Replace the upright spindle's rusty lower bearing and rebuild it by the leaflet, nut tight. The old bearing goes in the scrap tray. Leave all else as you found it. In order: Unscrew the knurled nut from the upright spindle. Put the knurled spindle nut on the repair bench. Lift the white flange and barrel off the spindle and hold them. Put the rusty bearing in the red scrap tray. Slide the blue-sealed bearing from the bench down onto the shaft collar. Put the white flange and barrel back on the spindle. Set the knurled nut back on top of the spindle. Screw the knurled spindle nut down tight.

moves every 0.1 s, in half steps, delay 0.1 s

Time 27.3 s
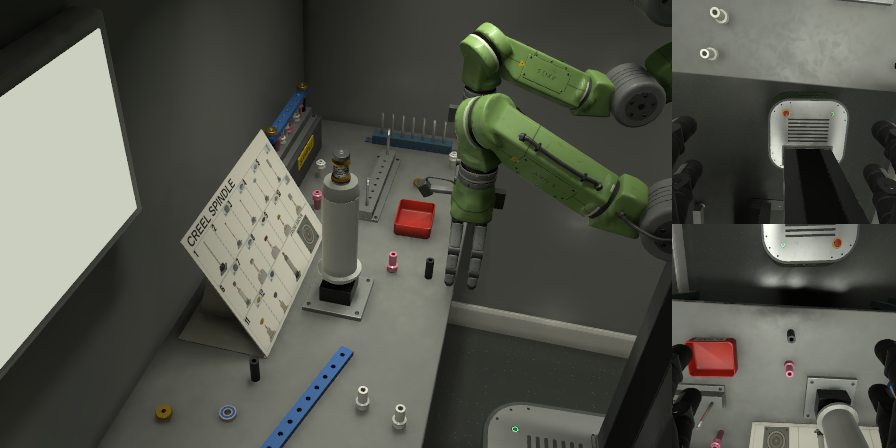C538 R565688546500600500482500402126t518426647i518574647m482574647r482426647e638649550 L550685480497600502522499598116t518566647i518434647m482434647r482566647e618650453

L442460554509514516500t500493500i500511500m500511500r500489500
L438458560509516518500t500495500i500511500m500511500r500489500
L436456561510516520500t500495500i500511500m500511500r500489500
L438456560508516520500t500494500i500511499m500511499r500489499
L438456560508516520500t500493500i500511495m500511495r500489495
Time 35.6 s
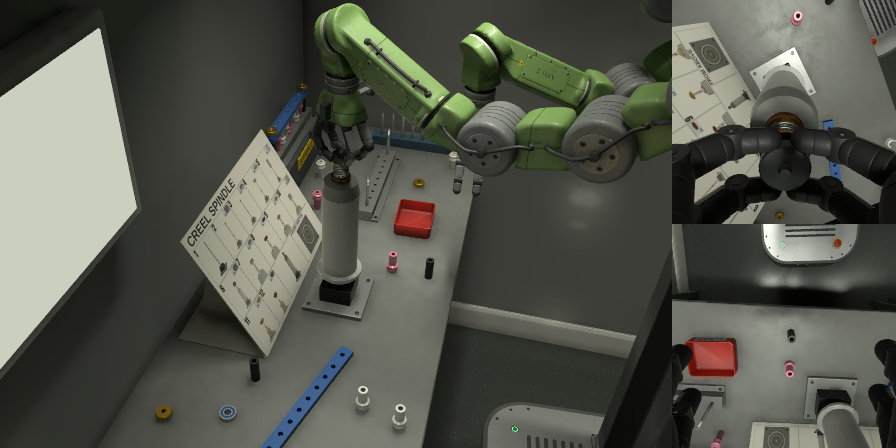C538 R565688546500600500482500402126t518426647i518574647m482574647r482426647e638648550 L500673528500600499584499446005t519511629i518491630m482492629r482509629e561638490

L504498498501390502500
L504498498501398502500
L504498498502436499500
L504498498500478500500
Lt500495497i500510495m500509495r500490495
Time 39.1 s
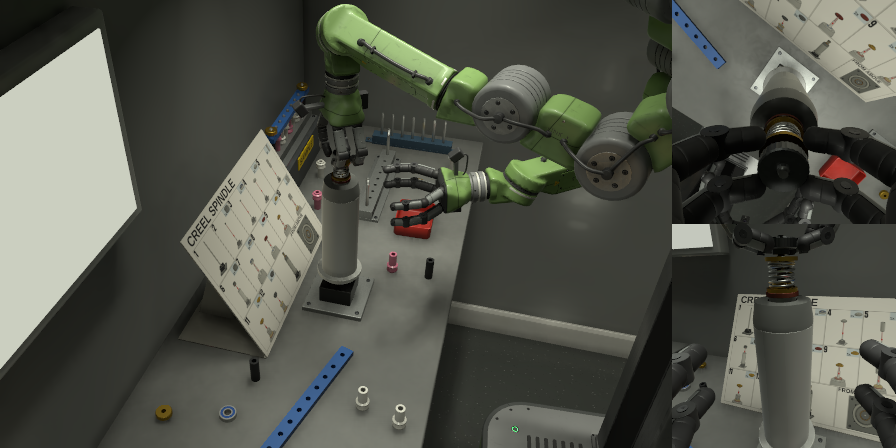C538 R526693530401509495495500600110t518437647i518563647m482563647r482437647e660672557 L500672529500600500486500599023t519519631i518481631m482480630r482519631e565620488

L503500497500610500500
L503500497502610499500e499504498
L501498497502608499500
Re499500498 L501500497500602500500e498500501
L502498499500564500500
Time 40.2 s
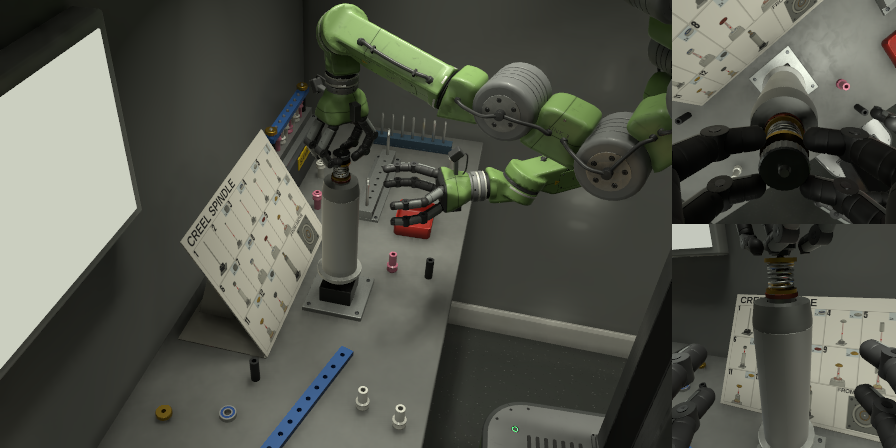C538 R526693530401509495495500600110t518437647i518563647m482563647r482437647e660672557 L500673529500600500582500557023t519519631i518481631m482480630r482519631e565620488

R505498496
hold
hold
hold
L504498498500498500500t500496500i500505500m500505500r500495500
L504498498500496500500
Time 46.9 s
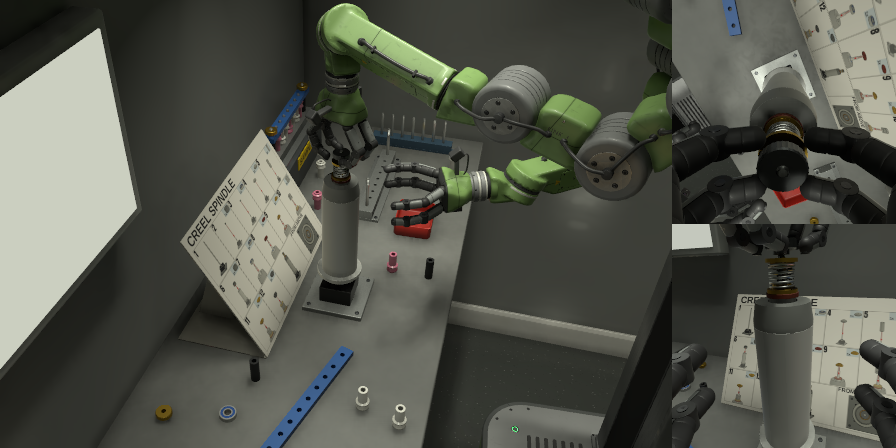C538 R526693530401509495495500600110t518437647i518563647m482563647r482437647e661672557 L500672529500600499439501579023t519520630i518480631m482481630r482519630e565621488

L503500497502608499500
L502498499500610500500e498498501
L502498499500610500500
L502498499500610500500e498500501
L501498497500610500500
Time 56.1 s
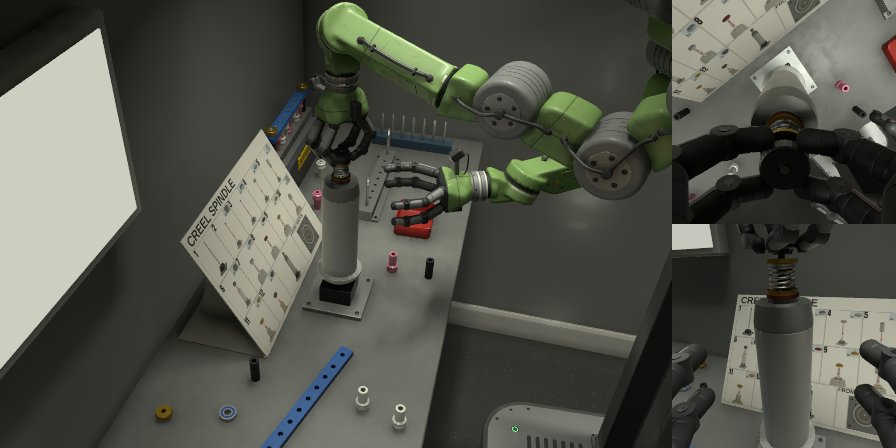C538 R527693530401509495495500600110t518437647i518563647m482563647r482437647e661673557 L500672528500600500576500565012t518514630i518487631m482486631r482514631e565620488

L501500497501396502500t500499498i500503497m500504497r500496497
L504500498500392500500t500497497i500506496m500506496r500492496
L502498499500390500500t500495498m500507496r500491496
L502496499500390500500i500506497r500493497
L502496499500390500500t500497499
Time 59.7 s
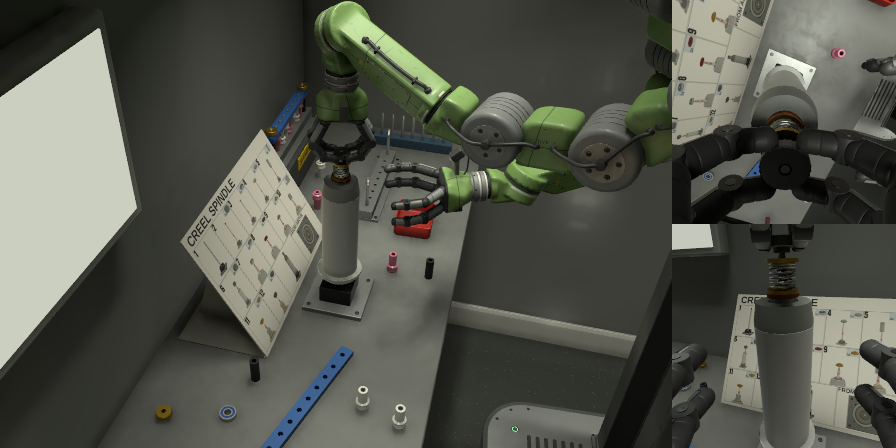C538 R526693530401509495495500600110t518437647i518563647m482563647r482437647e661673557 L500672528500600500600500502013t518516630i518487630m482487630r482514630e562633489

L501498497502606499500t500503500i500497500m500496500r500504500
L503498497502610499500m500497500
L503498497500610500500i500497500m500498500
L504498498500610500500i500498500m500498500
Re497502499 L502500499500610500500e506478498
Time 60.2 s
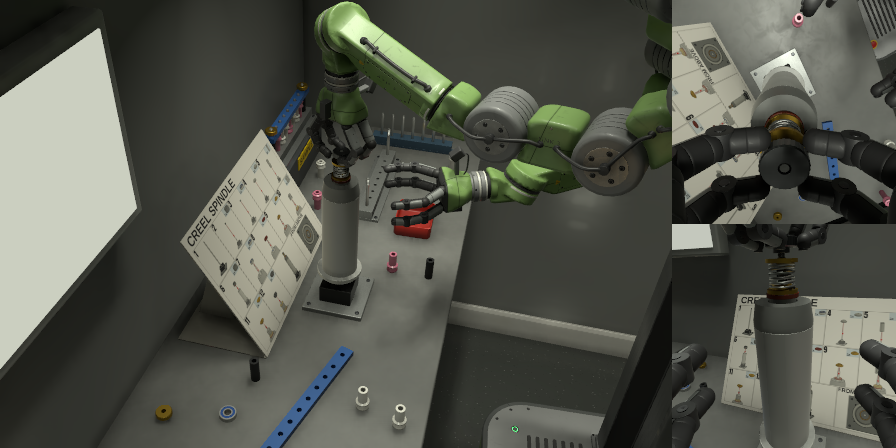C538 R527693530401509495495500600110t518437647i518563647m482563647r482437647e661673557 L500672528500600500557500418020t518519629i518483630m482483629r482518630e563629489

L502500499500610500500t500500501i500499501m500499501
L502498499500608500500i500499501m500499501r500501500
L503498497500608500500
L503498497502610499500i500499500
L503498497500610500500i500499500
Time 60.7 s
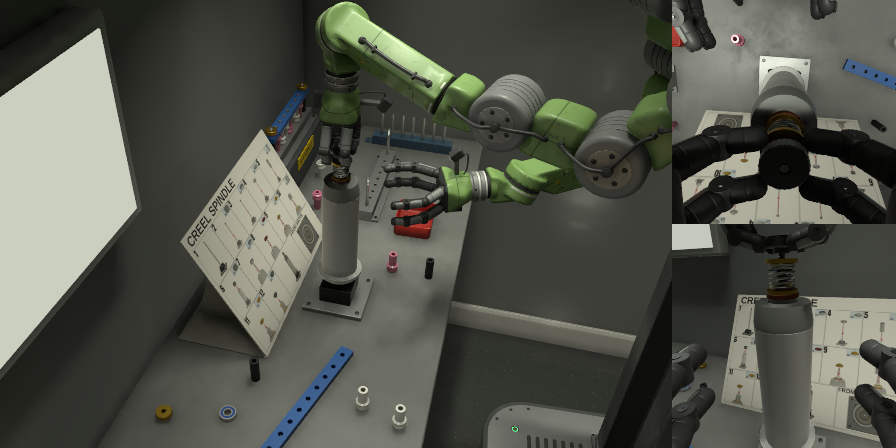C538 R526693530401509495495500600110t518437647i518563647m482563647r482437647e661673557 L500672528500600500459500409022t518519630i518482630m482481630r482519630e564624488

Re499502498 L502498499500608500500e504474498
L502498499500610500500e502482499
L501498497500610500500
L504498498500610500500e500500500
L504498498500610500500e498508501
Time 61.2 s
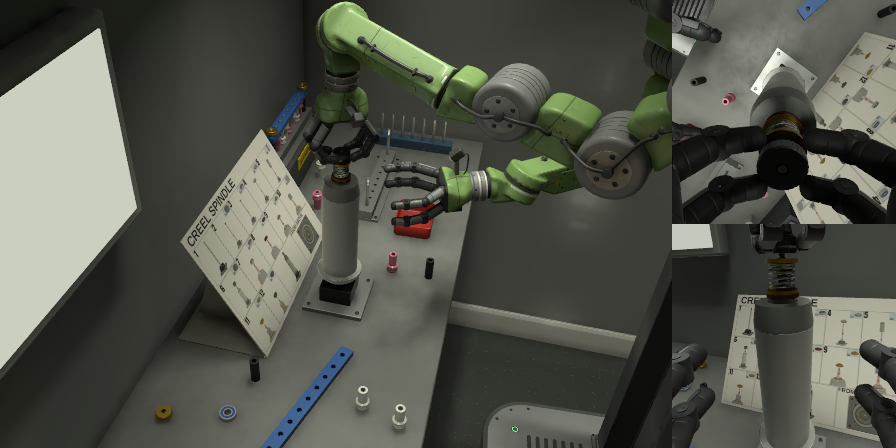C538 R526693530401509495495500600110t518437647i518563647m482563647r482437647e661673557 L500672528500600500401500489022t518519630i518481630m482481630r482519630e565620488

L501498497500608500500
L501498497502608499500e497500499
L504498498502610499500e497504499
L504500498500610500500
L502498499500610500500e500500500
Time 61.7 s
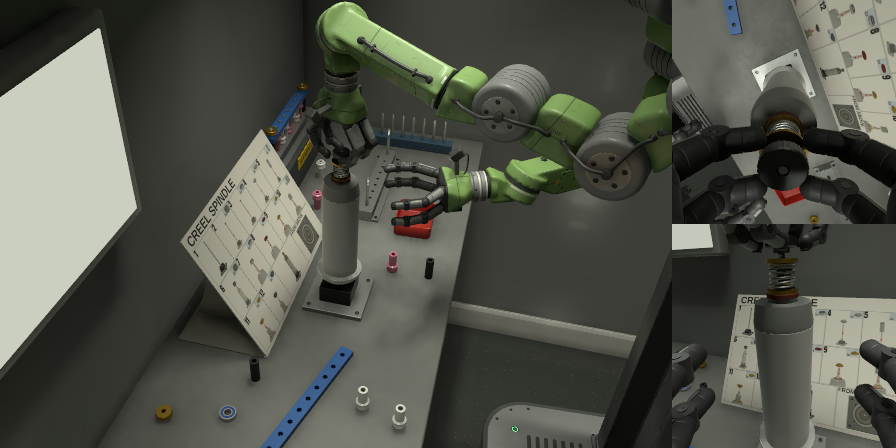C538 R526693530401509495495500600110t518437647i518563647m482563647r482437647e661674557 L500672528500600500439500579022t518519630i518481630m482481630r482519630e565620488

L501498497501610502500
L501498497500610500500e499502498
L503498497500610500500e498506501
L504500498502608499500
L502498499502608499500e498496501
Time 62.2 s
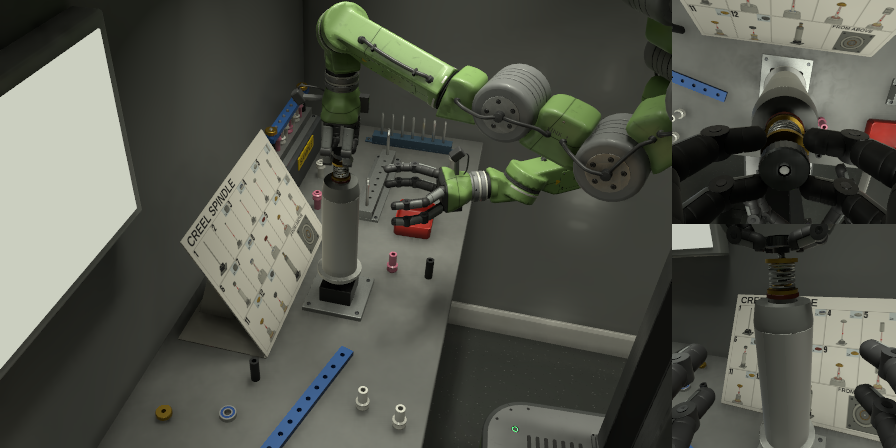C538 R527693530401509495495500600110t518437647i518563647m482563647r482437647e661674557 L500672528500600500536500593022t518519630i518481630m482481630r482519630e565621488

L501498497500602500500
L501498497500564500500
L502498499500524500500
hold
hold
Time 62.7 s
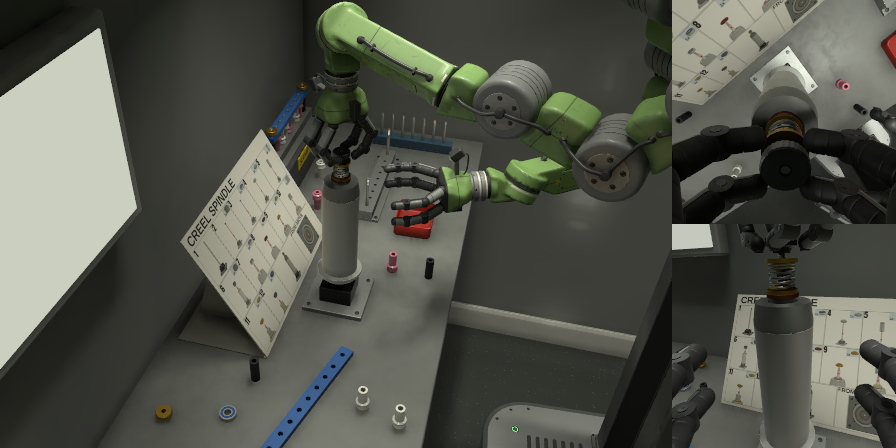C538 R527693530401509495495500600110t518437647i518563647m482563647r482437647e661674557 L500672529500600500582500557022t518519630i518481630m482481630r482519630e565619488

L503496497501498502500t500497500i500503500m500502500r500498500
L503496497501496502500t500495500i500505500m500504500r500496500
L503498497500494500500m500505500
L504500498499486498500t500496500i500505500m500505500r500496500
L502498499500450500500t500502500i500505500m500505500r500496500
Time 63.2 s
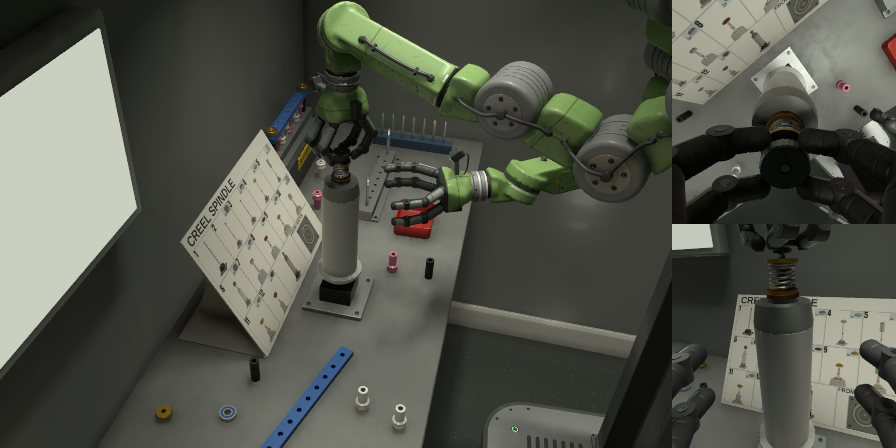C538 R527693530401509495495500600110t518437647i518563647m482563647r482437647e661674557 L500671528500600500580500560014t518515630i518485630m482485630r482516630e565619488

L501498497500412500500i500502500m500500501r500496500
L501500497500394500500t500501499m500501499r500500499
L502498499500392500500t500497499i500503498m500504498r500497498
L502498499501390502500t500494498i500506497m500507496r500494497
L501498497500390500500t500495498i500507496m500508496r500493497
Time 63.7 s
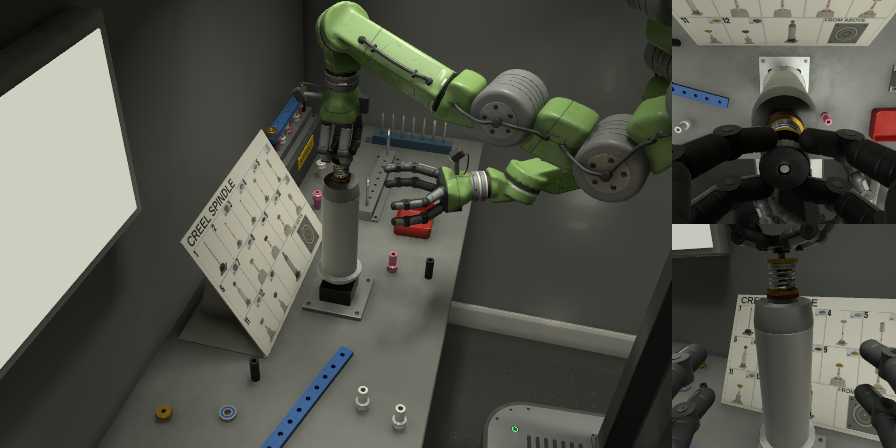C538 R527693530401509495495500600110t518437647i518563647m482563647r482437647e661674557 L500671528500600500508500600011t518515630i518488630m482487630r482513630e564625488

L502498499500390500500t500495498i500508496m500509496r500492497
L502498499500390500500
L502498499500390500500
Re495486498 L501498497500390500500r500493497
L501498497498390501500
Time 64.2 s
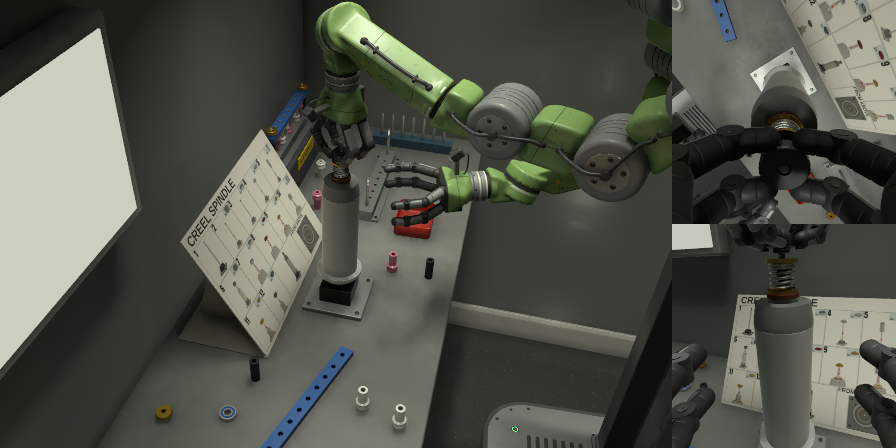C538 R526693530401509495495500600110t518437647i518563647m482563647r482437647e661673557 L500672528500600500419500558007t518512629i518490630m482489630r482512629e563630488

L501498497498390501500
L501498497500390500500e493508503
L501498497500390500500e494502502
L501498497500392500500e496498502
L501498497500390500500e496496502
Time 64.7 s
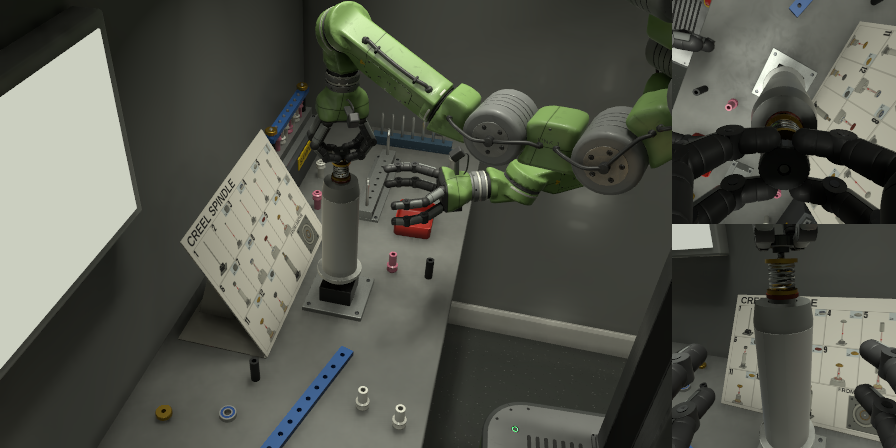C538 R526693530401509495495501600110t518437647i518563647m482563647r482437647e661672557 L500671528500600500408500460007t518512629i518490630m482489630r482512630e563632489

L501498497500390500500
Re499502498 L501498497500390500500e498498501
L501500497500390500500e497496499
L501500497500390500500e497496499
L501498497500390500500e496498500
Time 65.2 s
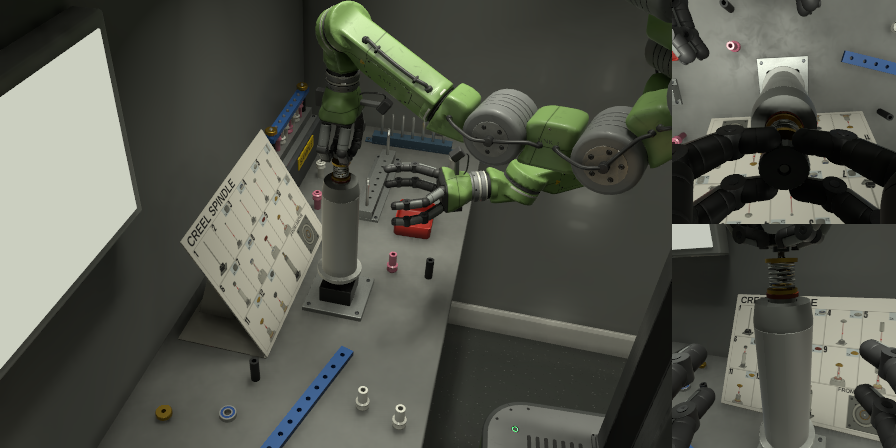C538 R527693530401509495495500600110t518437647i518563647m482563647r482437647e661673557 L500671529500600500486500401007t518512629i518490630m482489630r482512630e562632489

L501498497500390500500e497500499
L501500497500390500500e497502499
L503500497500390500500e497502499
L503498497501390502500e497500499
L501500497501390502500e499500498
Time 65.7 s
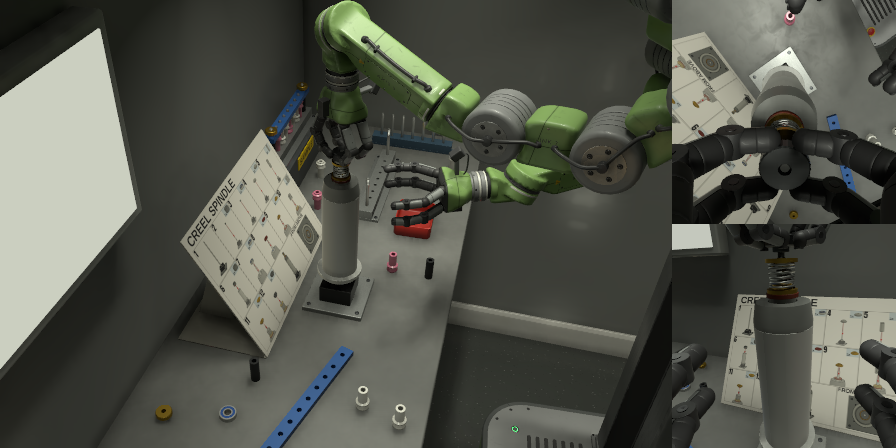C538 R527693530401509495495500600110t518437647i518563647m482563647r482437647e661673557 L500671528500600499578499437007t518512629i518490630m482489630r482512630e562632489

L501500497500390500500r500492496
L503498497502398499500
L503494497500436500500
L502490499500476500500
hold
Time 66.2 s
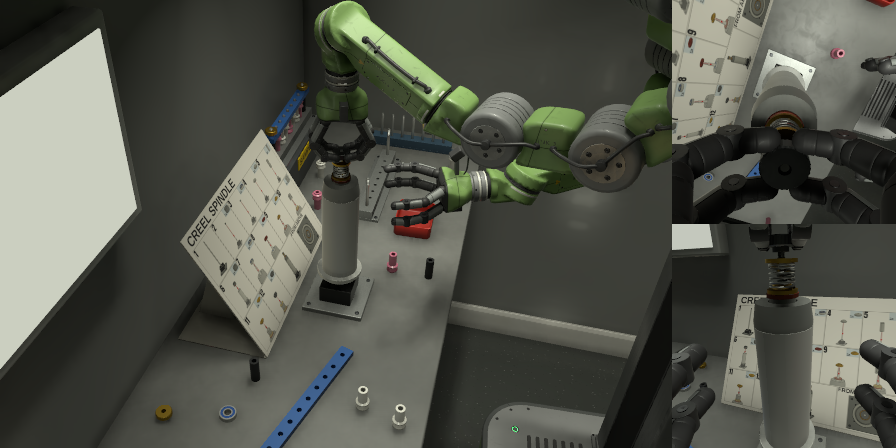C538 R526693530401509495495500600110t518437647i518563647m482563647r482437647e661673557 L500671528501600499599500512006t518512629i518490630m482489630r482512630e562633490

L503494497t500498499i500504498m500504498r500495497
L503496497
hold
L502496499r500494497
L502480499
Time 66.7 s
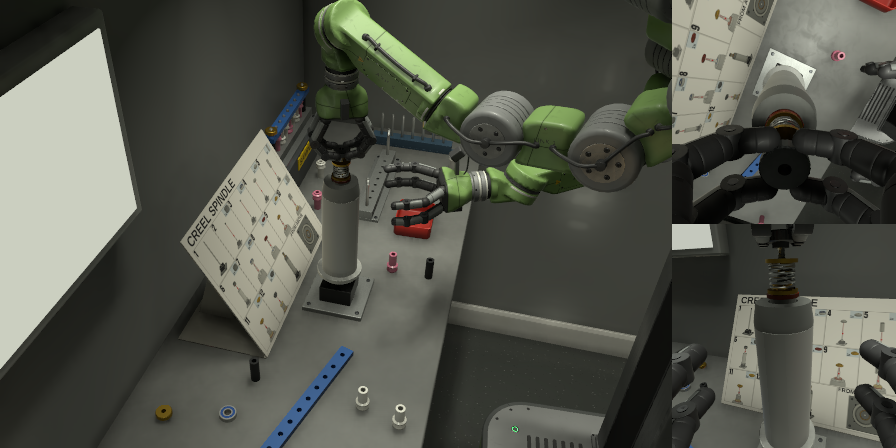C538 R527693530401509495495500600110t518437647i518563647m482563647r482437647e661673557 L500670528500600500599500513007t518512629i518489630m482489630r482512630e562633489

L505464496
Re497502499 L510456487501506502500e506462493
Re497504499 L515454472500514500500e515456483
L525454451500526500500
L536454429500536500500i500506497m500506497r500493496
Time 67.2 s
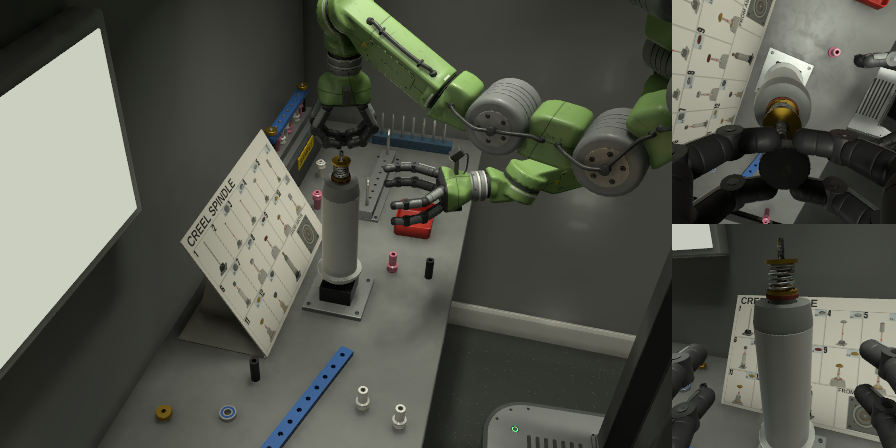C538 R526693530401509495495501600110t518437647i518563647m482563647r482437647e661673557 L502661525500600500600500505007t518512629i518489630m482489630r482512630e565624485

L543460415500546500500
L546470407499552498500t500497499i500507497m500507497r500492496
Re497502499 L543506411497558499500r500492496e555488445
L539544421497562499500t500496499i500508497m500508497r500491496e550526453
L530576438497556499500e539560464
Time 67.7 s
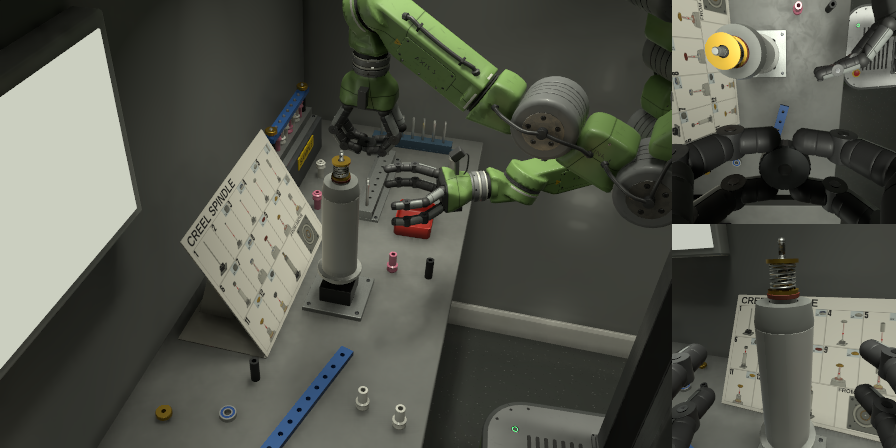C538 R527693529401509495495500600110t518437647i518563647m482563647r482437647e661674557 L513656503499600501591501459007t518513630i518490630m482489630r482512629e580622471

L524594453499550498500
L521600461499548498500
L519600462497546499500
L521600461497546499500
L521600461500546500500
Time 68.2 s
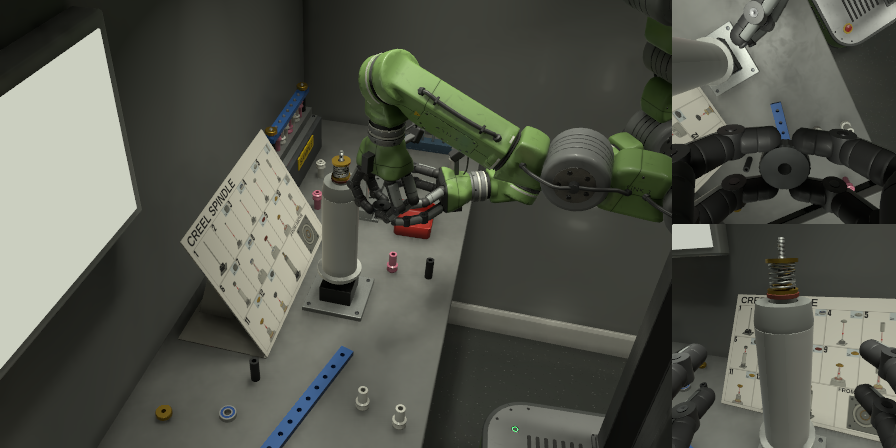C538 R526693530401509495495500600110t518437647i518563647m482563647r482437647e661674557 L518682490500600500563500423006t518512630i518490631m482489631r482512630e589641464

L521598461500546500500
L521596463498544501500
L520592464498542501500
L517582469500538500500e526526485
L512562476500530500500
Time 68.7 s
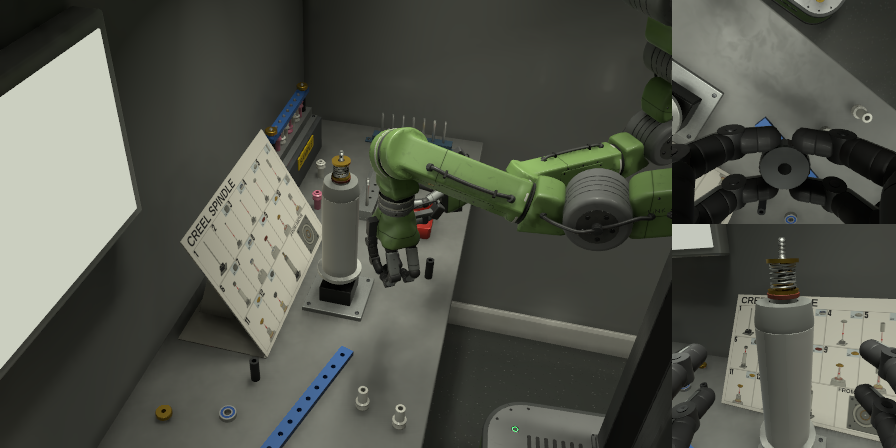C538 R526693529401509495495500600110t518437647i518563647m482563647r482437647e661674557 L523708480500600500526499404006t518512630i518490631m482489631r482512630e598652459

L510542483501520502500
L507522491501510502500
hold
hold
hold
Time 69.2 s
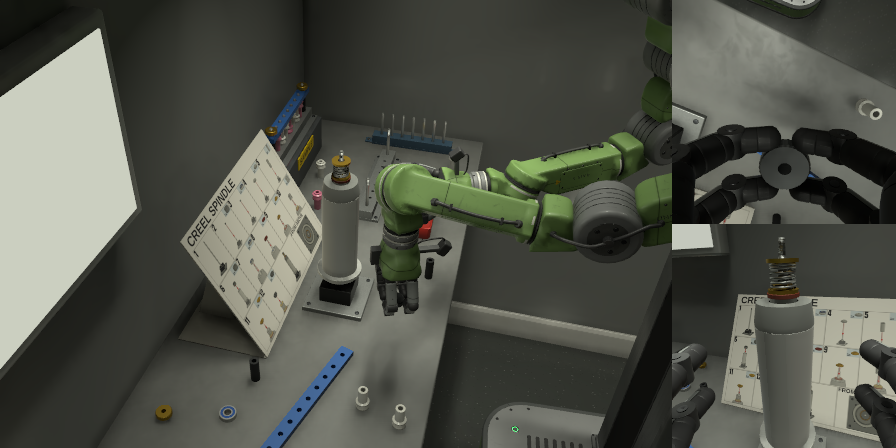C538 R526693530401509495495500600110t518437647i518563647m482563647r482437647e661674557 L525716477500600500514500401006t518512630i518490631m482489631r482512630e600654458

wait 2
R502502499 L503500501
R502510499e500512500 L503510501e500512500
R502522499e500526500 L502522499e500526500
R502534499e500538500 L502534499e500536500
R503544501e500542500 L502544499e500542500
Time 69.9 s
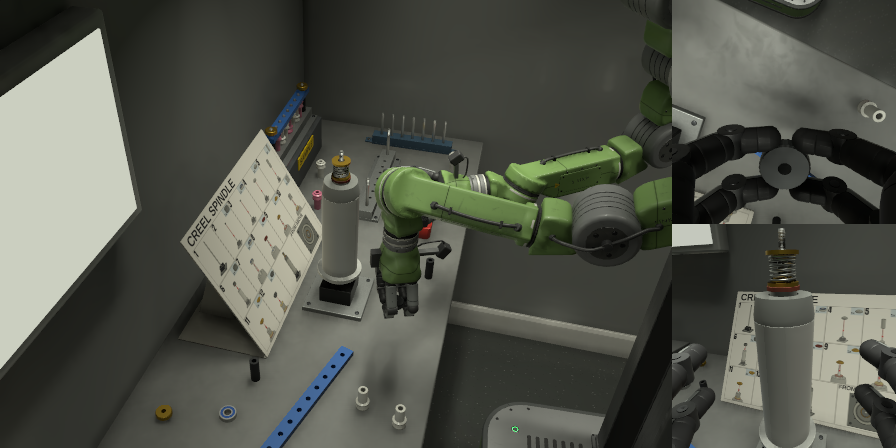C538 R526697529401509495495500600110t518437647i518563647m482563647r482437647e661679557 L525720477500600500514500401006t518512630i518490631m482489631r482512630e599659458

R503554501e500546500 L502554499e500548500
R502550499e500546500 L502548499e500546500
R502544499e500544500 L502544499e500544500
R504540498e500542500 L502540499e500542500
R504542500e500542500 L502540499e500544500
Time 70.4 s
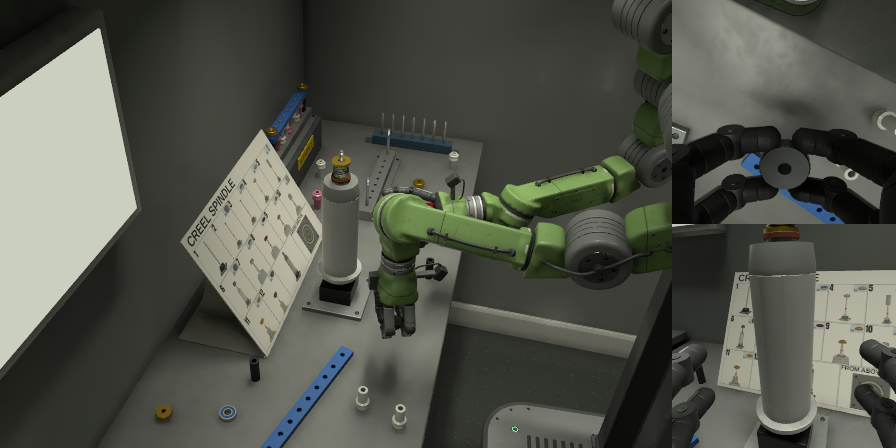C538 R526710530401509495495500600110t518437647i518563647m482563647r482437647e660691557 L525733477500600500514500401006t518512630i518490631m482489631r482512630e599671458

R503542501e500542500 L502538499e500542500
R502540499e500542500 L503540501e500542500
R502540499e500542500 L503540501e500542500
R502540499e500542500 L502540499t500496498i500508495m500508496r500492496e500542500
R502540499e500542500 L502540499e500542500
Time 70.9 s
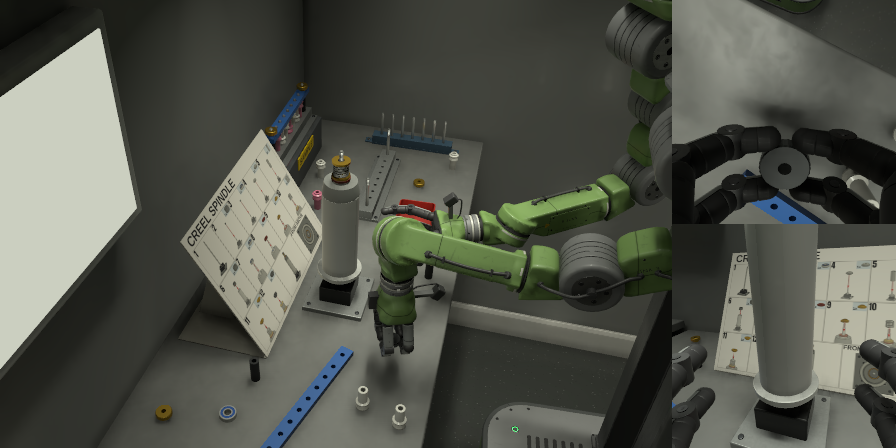C538 R526722530401509495495500600110t518437647i518563647m482563647r482437647e660703557 L525745477500600500514500401006t518512630i518490631m482489631r482512630e599683458

R502540499e500542500 L502540499e500542500
R502538499e500542500 L500538500e500540500
R503536501e500542500 L500534500e500540500
R503528501e503538501 L502526499e500538500
R502516499e500524500 L502516499e502524499
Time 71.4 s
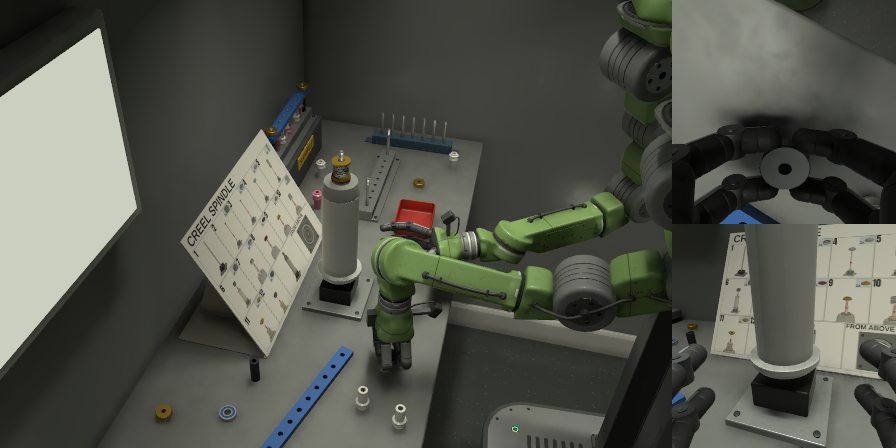C538 R526732530401509495495500600110t518437647i518563647m482563647r482437647e661714557 L525755477500600500514500401006t518512630i518490630m482489630r482512630e599694458

hold
L503500501
hold
hold
hold
R485500500t500501500i500499500m500499500r500501500 L502504499
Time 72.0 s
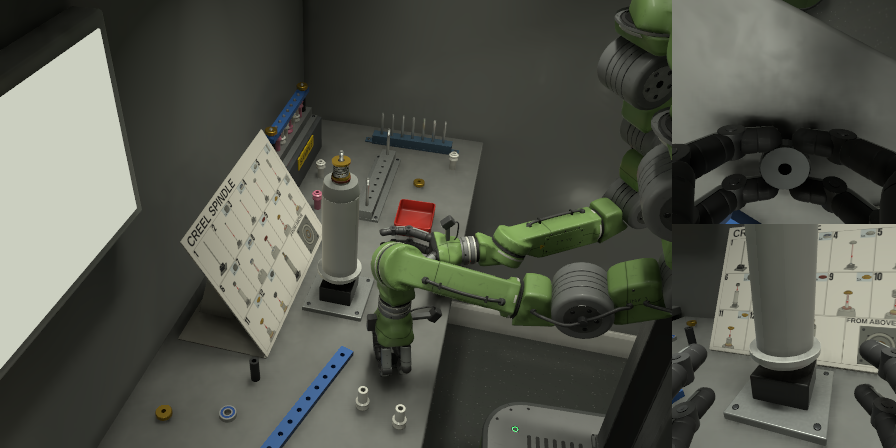C538 R526733529401509495495500600110t518437647i518563647m482563647r482437647e661715557 L525757477500600500514500401006t518512630i518490630m482489630r482512630e599695458

R465502499500502500500 L502512499
R445502497503504501500 L502516499
R431502496500506500500 L500514500
R427502496500506500500 L500514500
R431504496 L503514501
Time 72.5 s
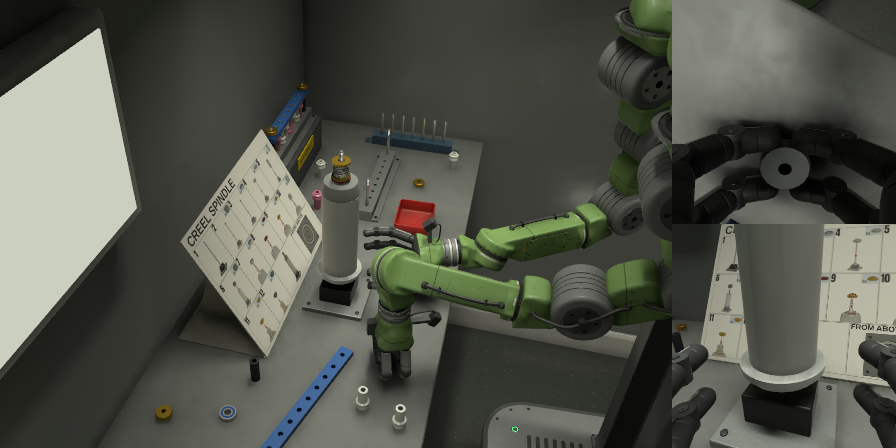C538 R513734529400509498498500600108t518438647i518562647m482562647r482438647e646718552 L525760477500600500514500401006t518512630i518490630m482489630r482512630e599696458

R445502497500504500500 L503508501
R462502498
R481502497
hold
R502500499
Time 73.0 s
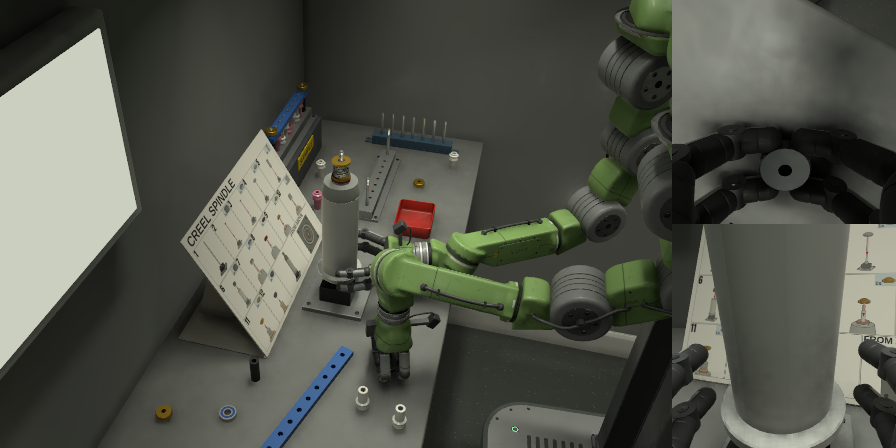C538 R502735528400508501500500600108t518438647i518562647m482562647r482438647e637718549 L524761478499600500514500401005t518512630i518490630m482490630r482512629e599696458

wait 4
R501500502
hold
hold
hold
L502498499500500500500
hold
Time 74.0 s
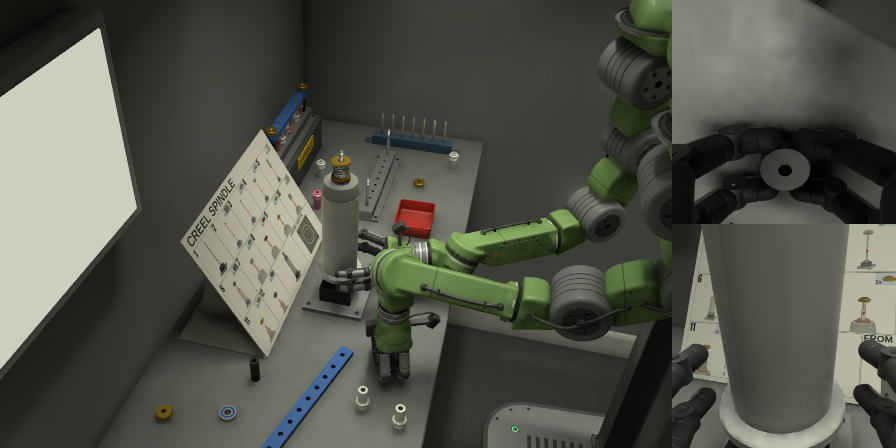C538 R502735529400509500500500600108t518438647i518562647m482562647r482438647e637718549 L524761478499600500514500401005t518512630i518490630m482490630r482512629e599696458

hold
hold
L502498499
hold
hold
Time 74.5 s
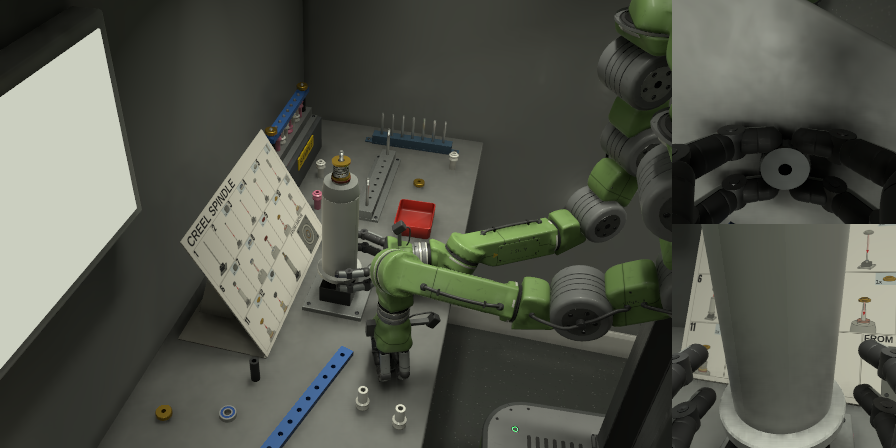C538 R502735529400509500500500600108t518438647i518562647m482562647r482438647e637718549 L524761478500600500514500401006t518512630i518490630m482490630r482512630e599696458

hold
Rt500503500i500497500m500497500r500503500 Lt500497498i500505497m500505497r500494497
Rt500509500i500491500m500491500r500509500 Lt500499499i500502499m500502499r500498499
Rt500512500i500488500m500488500r500512500 Lt500501500i500499500m500499500r500501500
Ri500488500m500488500r500512500 Lt500502500i500499500m500499500r500501500
Rt500506500i500488500m500488500r500512500 Lt500502500i500499500m500498500r500502500
Rt500504500i500488500m500500499r500499500 Lt500503500i500498500m500498500r500502500
